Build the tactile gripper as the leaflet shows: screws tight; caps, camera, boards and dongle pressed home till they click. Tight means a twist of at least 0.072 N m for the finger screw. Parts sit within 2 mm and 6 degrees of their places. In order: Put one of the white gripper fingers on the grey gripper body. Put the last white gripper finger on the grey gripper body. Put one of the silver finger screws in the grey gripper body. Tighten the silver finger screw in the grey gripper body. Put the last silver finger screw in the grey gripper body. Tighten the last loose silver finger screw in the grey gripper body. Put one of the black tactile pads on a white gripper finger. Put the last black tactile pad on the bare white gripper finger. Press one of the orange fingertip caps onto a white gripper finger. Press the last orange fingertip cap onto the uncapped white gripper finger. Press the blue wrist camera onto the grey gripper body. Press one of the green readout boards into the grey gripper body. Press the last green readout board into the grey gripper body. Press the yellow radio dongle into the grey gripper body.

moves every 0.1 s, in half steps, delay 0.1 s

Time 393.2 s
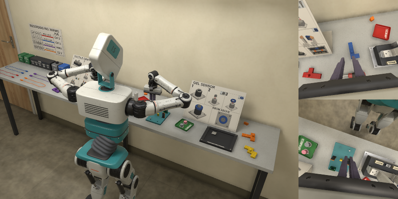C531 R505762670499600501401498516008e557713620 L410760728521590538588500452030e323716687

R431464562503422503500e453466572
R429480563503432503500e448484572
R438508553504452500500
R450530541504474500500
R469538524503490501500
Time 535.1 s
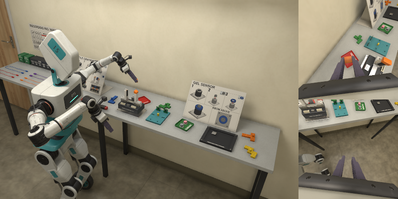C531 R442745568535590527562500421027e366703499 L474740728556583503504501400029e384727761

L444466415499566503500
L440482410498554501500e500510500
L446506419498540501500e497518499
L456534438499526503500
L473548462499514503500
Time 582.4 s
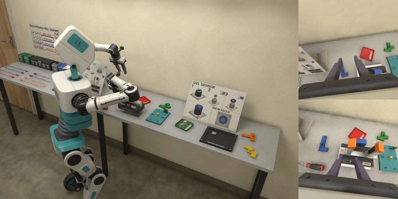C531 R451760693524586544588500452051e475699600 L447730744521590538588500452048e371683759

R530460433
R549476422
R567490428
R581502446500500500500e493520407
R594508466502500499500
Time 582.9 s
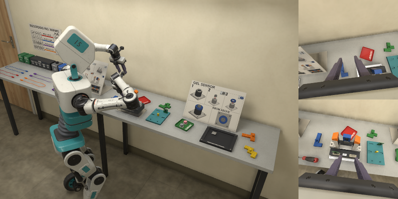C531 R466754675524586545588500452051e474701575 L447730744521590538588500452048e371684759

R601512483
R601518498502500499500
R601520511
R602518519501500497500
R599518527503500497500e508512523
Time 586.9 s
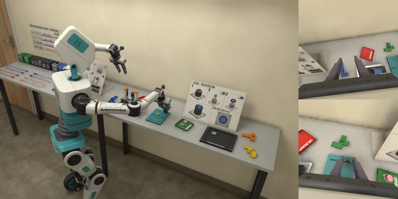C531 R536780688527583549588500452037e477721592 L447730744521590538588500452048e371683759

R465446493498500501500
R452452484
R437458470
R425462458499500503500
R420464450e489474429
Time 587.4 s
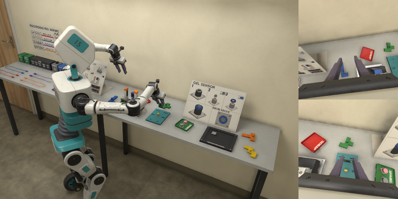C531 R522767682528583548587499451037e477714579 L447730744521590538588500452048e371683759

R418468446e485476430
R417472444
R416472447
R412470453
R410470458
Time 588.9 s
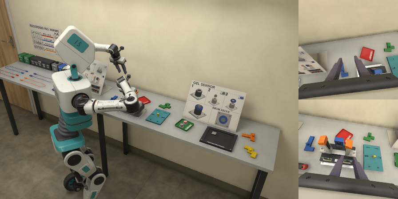C531 R473762683527583548587500451037e476706579 L447730744521590538588500452048e371684759

R499520503
hold
hold
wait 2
R501506497
R501514497
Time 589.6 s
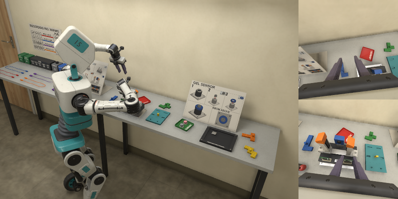C531 R473765684527583549587500452037e476708579 L447730744521590538588500452048e371683759

R499518498
R500518500
R500516500
R500514500
hold
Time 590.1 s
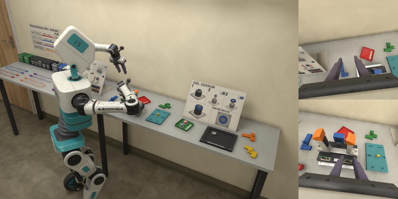C531 R473768683528583549587500451037e476710579 L447730744521590538588500452048e371683759

hold
R500504500
R500498500
R500496500
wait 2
R500496500500500500514
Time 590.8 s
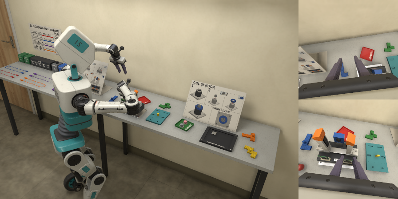C531 R473768683527583549587500451037e476710579 L447730744521590538588500452048e371684759

R500496500500500500510
L500500500
hold
hold
hold
R500494500
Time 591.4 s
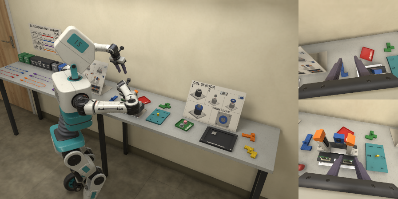C531 R473767683527583549587500451047e476709579 L447730744521590538588500452048e371683759

R500480500
R499464494
R501456482
R507460460498500501482
R520472435497500503500e483488429
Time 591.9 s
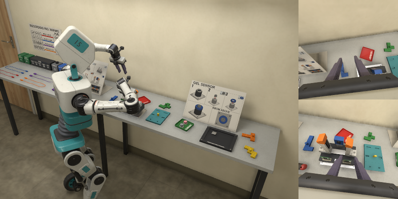C531 R473759681527583549588500452047e475706574 L447730744521590538588500452048e371684759

R534490427497500503500
R547502443496500502500
R555512466494500502500
R561518485
R568522501496500502500
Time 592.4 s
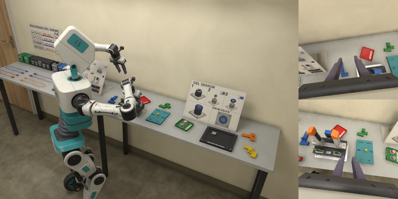C531 R484758666525585546588501452029e471708560 L447730744521590538588500452048e371684759

R580526514496500502500
R585532527496500502500
R588536534e516508548
R582536534497500499500
R572536530
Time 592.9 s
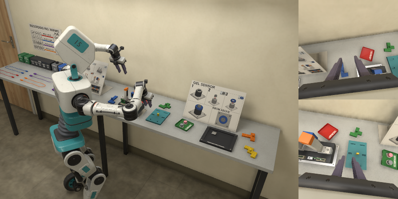C531 R507767672523587544588501452029e475711570 L447730744521590538588500452048e371683759

R559538525
R551542517
R539546509
R525554502
R515552500
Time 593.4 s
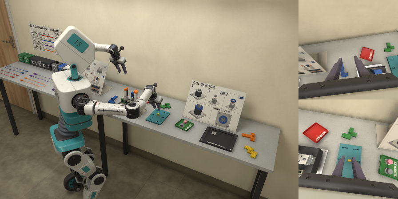C531 R520778676523587543588500452029e476717578 L447730744521590538588500452048e371683759

R506542499
R500528500
hold
hold
hold
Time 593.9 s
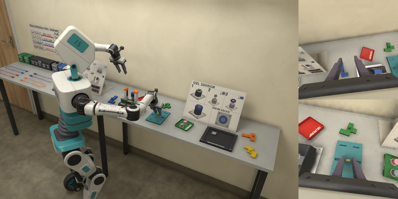C531 R521787676524587544588500452029e476720578 L447730744521590538588500452048e371683759

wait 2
R500506500
R500512500502500499471
R501510502
hold
R500500500
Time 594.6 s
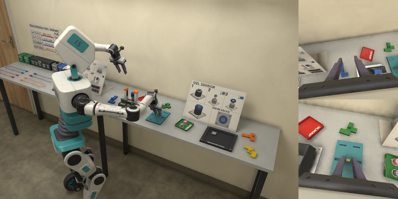C531 R522788676524586544588500452029e476721578 L447730744521590538588500452048e371683759

hold
hold
hold
hold
R500486500
R498470501
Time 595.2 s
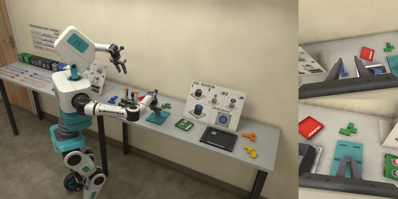C531 R521787676524586544588500452015e476721578 L447730744521590538588500452048e371683759

R486450502498500501500
R470438502
R452438499496500502500e497462488
R436444493
R420450482497500503500
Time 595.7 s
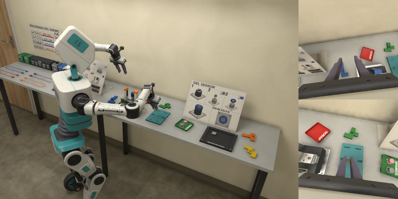C531 R512772676524587543588500452015e476713575 L447730744521590538588500452048e371683759

R410454473497500503500
R404460469
R400466471
R399470473e490478476
R400472480e493476488
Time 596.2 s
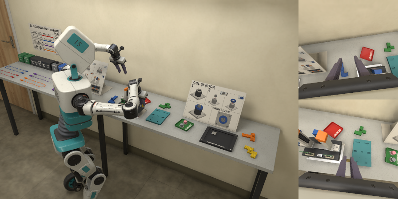C531 R486761669524588542587500451015e473707566 L447730744521590538588500452048e371683759

R405476493e498476505
R414482508
R432488529
R447494544500500500500
R462502560502500499500
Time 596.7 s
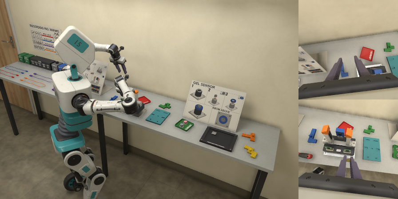C531 R465757673523588541587500451015e474701575 L447730744521590538588500452048e371683759

R475510569504500498500
R488526568504498500500
R496540561504498500500e504514555
R499544539504500498500
R500536515
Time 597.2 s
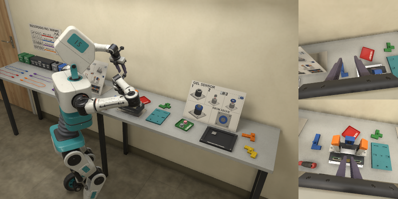C531 R462764689524587543588500452015e476703591 L447730744521590538588500452048e371684759

R501522502
hold
hold
hold
hold
R500506500
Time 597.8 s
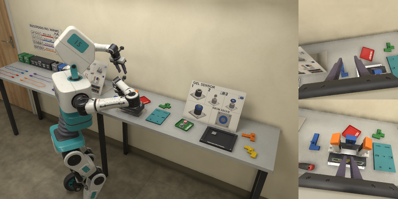C531 R462767690524587544588500452015e476705591 L447730744521590538588500452048e371684759

R500512500
R498518501
R498518501
R500516500
R500518500
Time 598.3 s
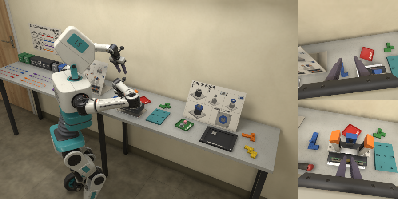C531 R462770689525586544587500452015e477707592 L447730744521590538588500452048e371684759

hold
hold
hold
R500504500
R500498500
hold
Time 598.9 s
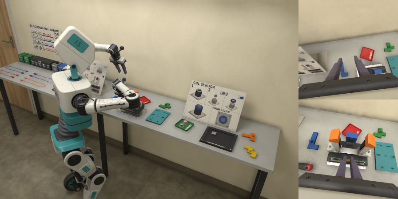C531 R462771689524586544587500452015e477707592 L447730744521590538588500452048e371684759

R500496500
hold
hold
R500496500500500500515
R500496500500500500509
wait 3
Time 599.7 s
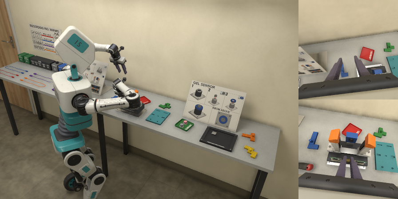C531 R462770690524587544588500452024e477707592 L447730744521590538588500452048e371684759

hold
R500494500
R500480500
R498462496
R497446488
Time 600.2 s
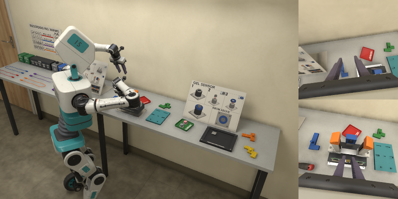C531 R462766689524587544588500452024e476705591 L447730744521590538588500452048e371684759

R495442478e494466476
R497446467e493470468
R503452455e492476456
R511458450
R521462447
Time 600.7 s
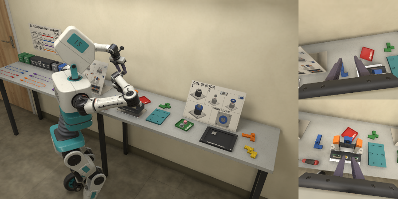C531 R462752680524586544588500452024e474698581 L447730744521590538588500452048e371683759

R528468449498500501500
R534472453
R539476455
R542478456500500500540
R543478458
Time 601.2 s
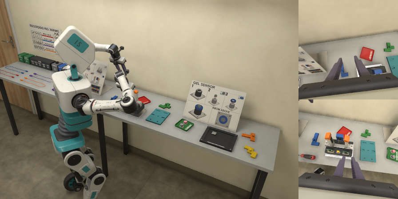C531 R471744666524587544588500452024e471699565 L447730744521590538588500452048e371683759

R541476459
R537476458
R533478460
R525482467
R515488478
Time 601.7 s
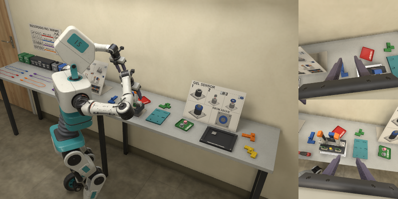C531 R480738656524587544588501452064e467702554 L447730744521590538588500452048e371683759

hold
hold
hold
hold
hold
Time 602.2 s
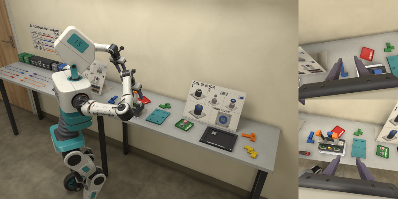C531 R481737654524587544588500452064e467702553 L447730744521590538588500452048e371683759

hold
hold
hold
hold
hold
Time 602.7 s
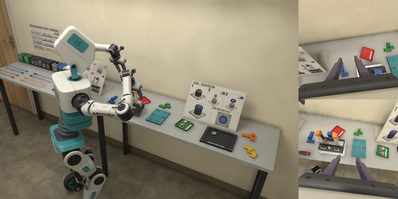C531 R481737655524587544588500452064e467702553 L447730744521590538588500452048e371683759

done
